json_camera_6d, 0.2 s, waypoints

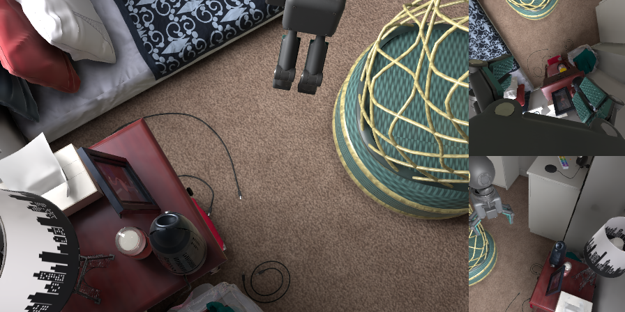R 83 -141 631, 0 25 97, -18 95 -25, 112. Camera 913, 0 -25 -97
{"arm": {"position": [0.083, -0.141, 0.631], "rotation": [0.984, 0.174, -0.043, -0.179, 0.951, -0.251], "gripper": 0.112}}

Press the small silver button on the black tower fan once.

{"arm": {"position": [0.083, -0.141, 0.631], "rotation": [0.984, 0.174, -0.043, -0.179, 0.951, -0.251], "gripper": 0.072}}
